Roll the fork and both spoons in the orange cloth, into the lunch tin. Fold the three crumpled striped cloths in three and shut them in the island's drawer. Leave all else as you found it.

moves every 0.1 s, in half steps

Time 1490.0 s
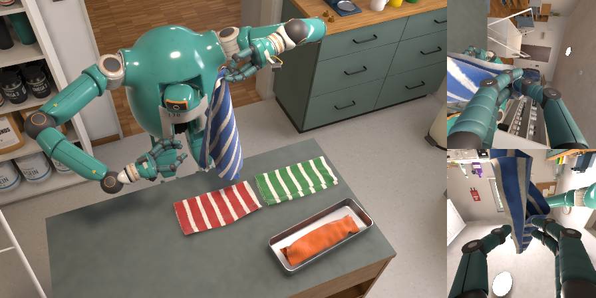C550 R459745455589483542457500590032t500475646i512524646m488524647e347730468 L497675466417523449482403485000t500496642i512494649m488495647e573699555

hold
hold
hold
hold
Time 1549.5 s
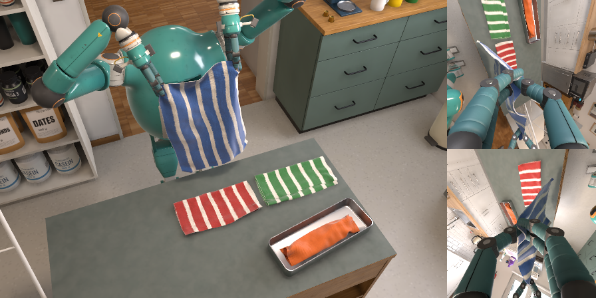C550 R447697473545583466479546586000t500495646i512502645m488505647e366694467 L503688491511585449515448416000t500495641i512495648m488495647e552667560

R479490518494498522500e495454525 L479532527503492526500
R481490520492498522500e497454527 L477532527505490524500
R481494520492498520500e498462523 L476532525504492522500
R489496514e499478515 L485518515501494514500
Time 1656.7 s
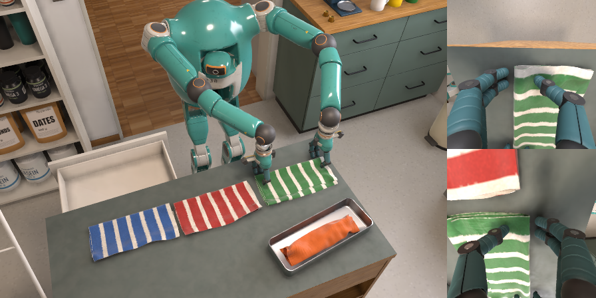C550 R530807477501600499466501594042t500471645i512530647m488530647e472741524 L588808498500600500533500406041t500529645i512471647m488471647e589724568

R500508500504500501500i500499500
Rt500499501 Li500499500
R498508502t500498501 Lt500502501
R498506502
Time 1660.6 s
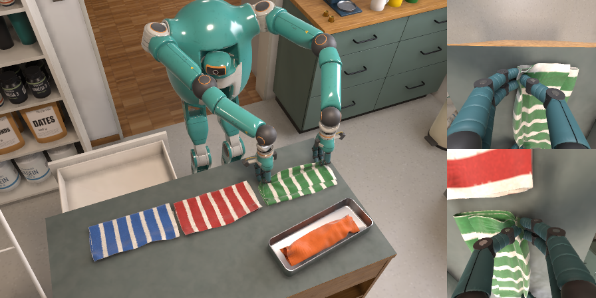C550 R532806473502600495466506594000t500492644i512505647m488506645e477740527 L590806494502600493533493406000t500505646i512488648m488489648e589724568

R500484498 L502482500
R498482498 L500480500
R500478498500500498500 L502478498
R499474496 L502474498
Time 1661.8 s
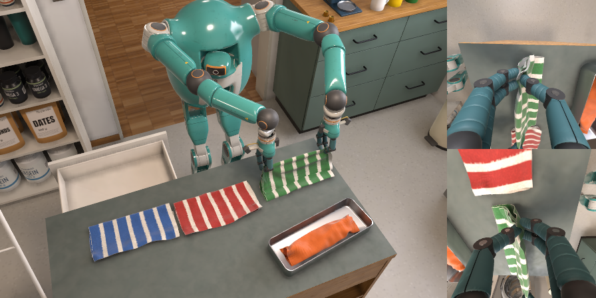C550 R532785472503600493467507594000t500492644i512505647m488505645e471729522 L590784493503600493534492406000t500505646i512489648m488489648e590711571

R497456507 L498456509
R496454511 L496454509
R496456511 L496456511
R497474507 L497472507
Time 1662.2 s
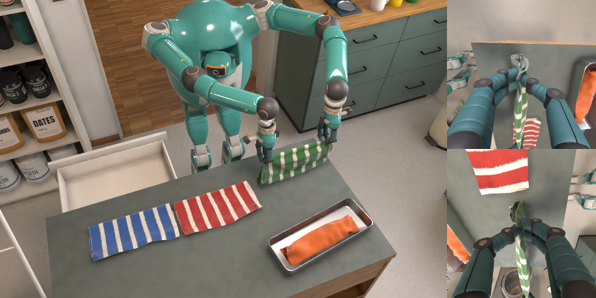C550 R531776474503600493467507594000t500492644i512505647m488505645e468725520 L589775495503600493534492406000t500505646i512489648m488489648e590707573

hold
R500502500
hold
hold
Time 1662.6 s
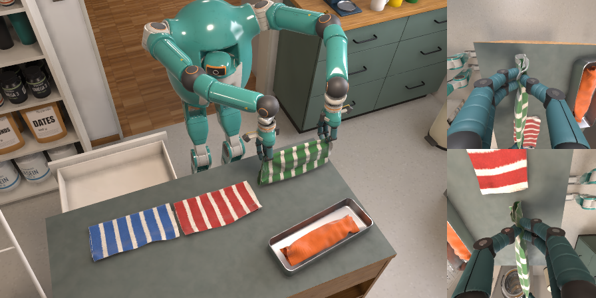C550 R531775474503600493467507594000t500492644i512505647m488505645e468725520 L589774495503600493534492406000t500505646i512489648m488489648e590707573

hold
hold
hold
hold
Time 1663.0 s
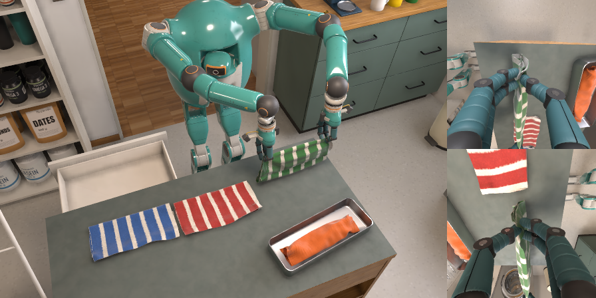C550 R531775474503600493467507594000t500492644i512505647m488505645e468725520 L589774495503600493534492406000t500505646i512489648m488489648e590707574

hold
hold
hold
hold
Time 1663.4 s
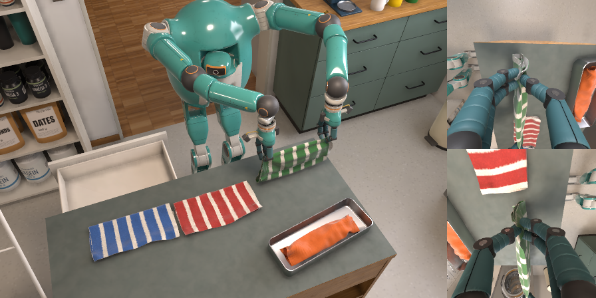C550 R531775474503600493467507594000t500492644i512505647m488505645e468725520 L589774495503600493534492406000t500505646i512489648m488489648e590707574

hold
hold
hold
hold
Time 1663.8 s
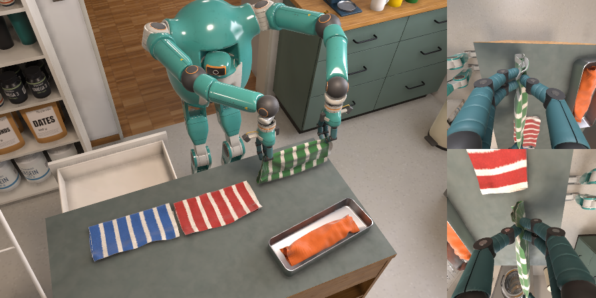C550 R531775474503600493467507594000t500492644i512505647m488505645e468725520 L589774495503600493534492406000t500505646i512489648m488489648e590707573

hold
hold
hold
hold
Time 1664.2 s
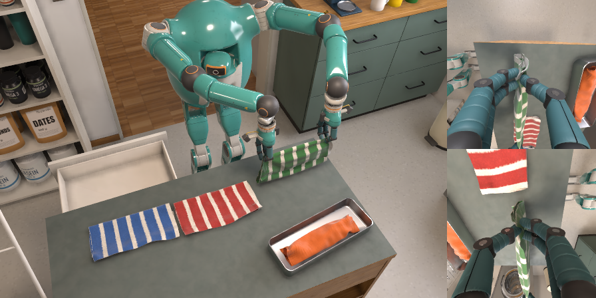C550 R531775474503600493467507594000t500492644i512505647m488505645e468725520 L589774495503600493534492406000t500505646i512489648m488489648e590707573

hold
hold
hold
hold
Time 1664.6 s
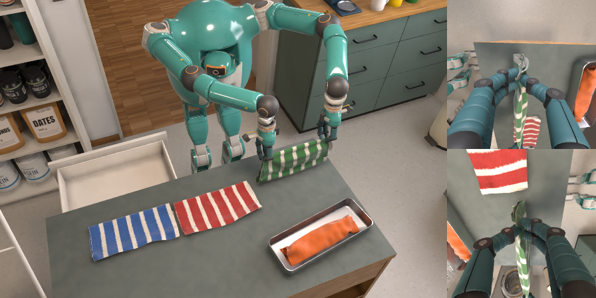C550 R531775474503600493467507594000t500492644i512505647m488505645e468725520 L589774495503600493534492406000t500505646i512489648m488489648e590707573

hold
R489494516 L489494516
R478486533e441494469 L478490533
R468484537e435492470 L471486538
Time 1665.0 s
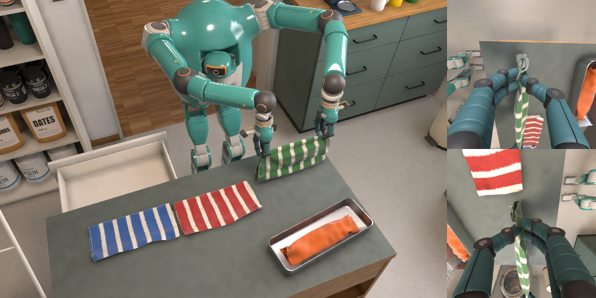C550 R528773478503600493467508594000t500492644i512505647m488505645e462725517 L586773499503600493534492406000t500505646i512489648m488489648e592704577

R464486535e442496475 L466488537
R461492530502500502500e444500476 L464494534502500502500
R460492526 L461496528
R458496526 L458498526
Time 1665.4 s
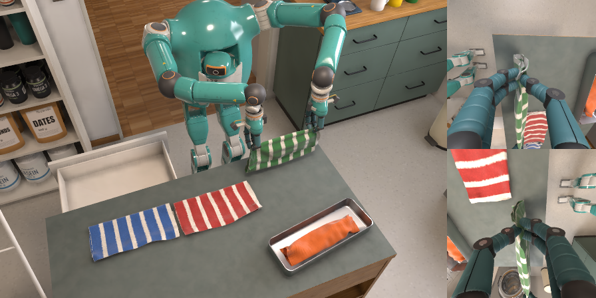C550 R520771485502600493467507594000t500492644i512505647m488505645e449724512 L578772506503600493534493406000t500505646i512489648m488489648e595700581

R454494523 L456494525e495480507
R447498520 L449498522502500502500e490482500
R440502516502500502500 L440502518
R431504511 L431506513504500501500
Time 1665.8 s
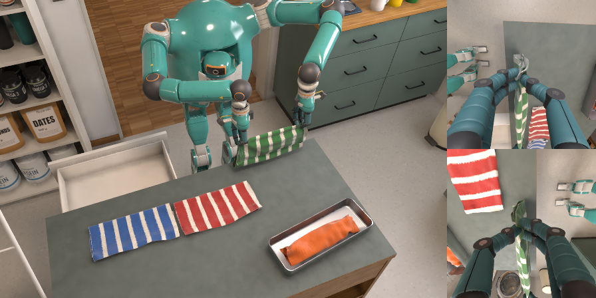C550 R505771489502600494467506594000t500492644i512505647m488505645e432725509 L563772511502600495534494406000t500505646i512489648m488489648e592696581

R427500510504500501500 L427500510
R422500507 L422500509
R420502505 L422504507502500502500
R423504505502500502500 L423504505
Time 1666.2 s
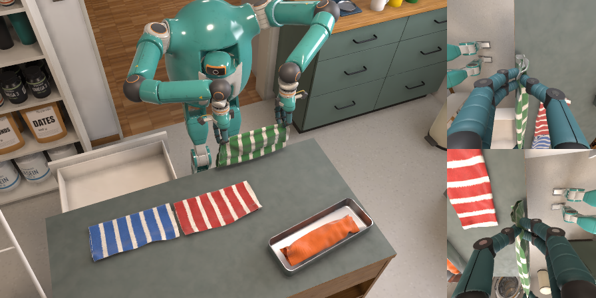C550 R491771491502600495467505594000t500492644i512505647m488505645e419726509 L549772512502600496534495406000t500505646i512489648m488489648e587695577

R427504502 L427502504
R431502499502500502500 L431502503502500502500
R435502500 L437504500e462492475
R439504500502500502500e446494515 L441506499
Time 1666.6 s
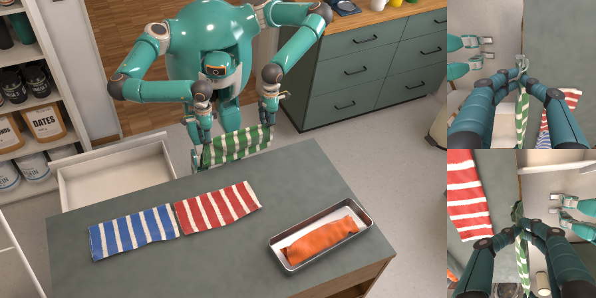C550 R476772491501600497467504594000t500492644i512505647m488505645e405726511 L534773513501600497534497406000t500505646i512489648m488489648e580694571

R443504499e448492516 L443504501
R445502498 L443502501502502500500
R445508500502500502500 L445508500
R445506498 L447508498502500502500
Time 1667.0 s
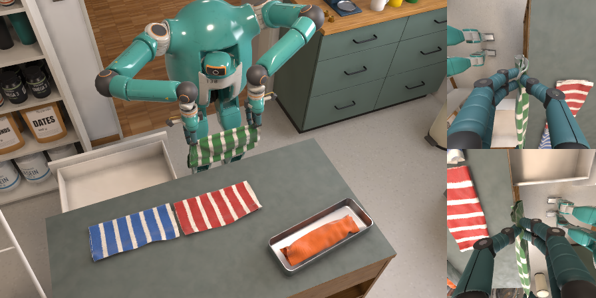C550 R463774491500600498467502594000t500492644i512505647m488505645e394725515 L521774513501600498533498406000t500505646i512489648m488489648e571693565

R446506496502500500500 L449506498
R446506496 L449506498
R448508496502500502500 L449506498
R450508495 L450508495502500500500
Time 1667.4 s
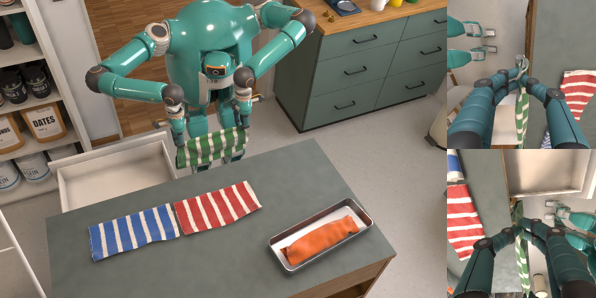C550 R452775490500600499466501594000t500492644i512505647m488505645e384725519 L510775512501600499533499406000t500505646i512489648m488489648e564695561

R452508493 L454510495
R454508493 L456510494502500502500
R458508492502500502500 L460508493
R475506495 L475506497
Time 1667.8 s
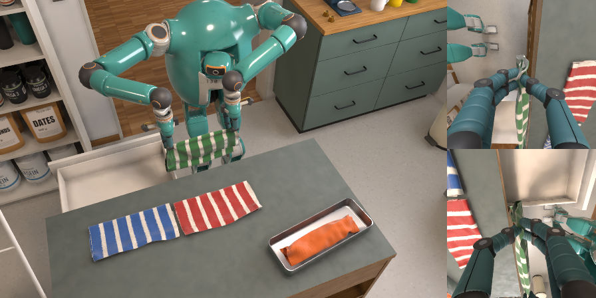C550 R443777488500600500466500594000t500492644i512505647m488505645e378724524 L500777511500600500533500406000t500505646i512489648m488489648e556697557

hold
R500500500
hold
hold
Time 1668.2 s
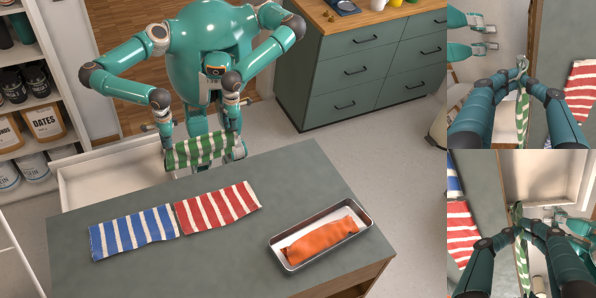C550 R442777488499600500466500594000t500492644i512505647m488505645e377724524 L500777511500600500533500406000t500505646i512489648m488489648e555697557

hold
hold
hold
B500498500
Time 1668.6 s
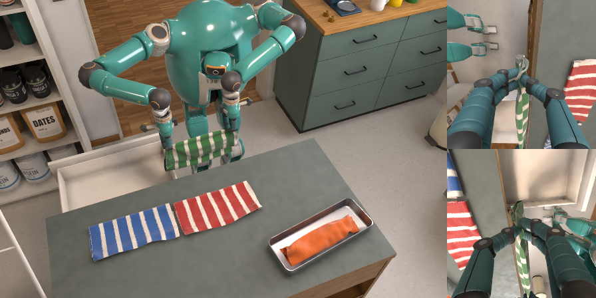C550 R442777488499600500466500594000t500492644i512505647m488505645e377724524 L500778511500600500533500406000t500505646i512489648m488489648e555697557

B500494500
B501491500
L498500498 B501487500
B501483500
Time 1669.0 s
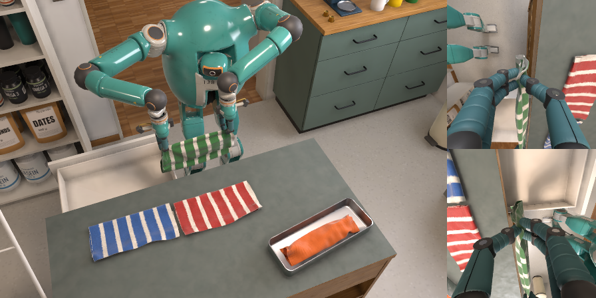C550 R438777486499600500466500594000t500492644i512505647m488505645e374724523 L496777509500600500533500406000t500505646i512489648m488489648e551697555

B501480500
B501477500
B502474500
B502472499
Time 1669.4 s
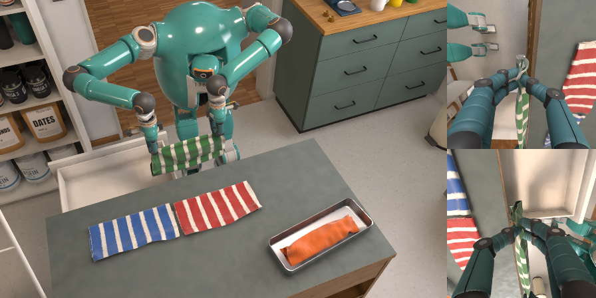C550 R429777482499600500466500594000t500492644i512505647m488505645e365724519 L486777505500600500533500406000t500505646i512489648m488489648e542697552

B502470499
B502467500
B502465500
B502463500
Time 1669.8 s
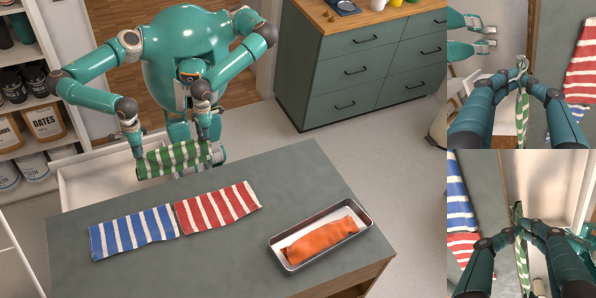C550 R415777476499600500467500594000t500492644i512505647m488505645e352724513 L473777499500600500533500406000t500505646i512489648m488489648e529697546

B502463500
B502463500
B502462499
B503461499
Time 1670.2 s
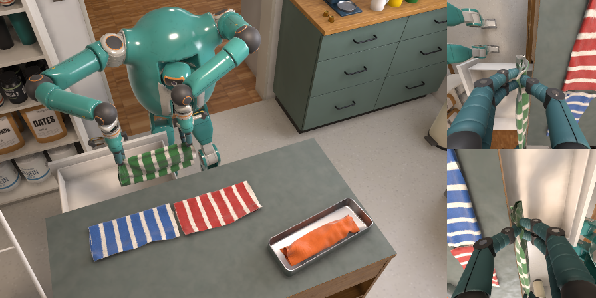C550 R400777470499600500467500594000t500492644i512505647m488505645e336724507 L457777492500600500533500406000t500505646i512489648m488489648e514698539

B503462500
B502463500
B502464500
B502465500
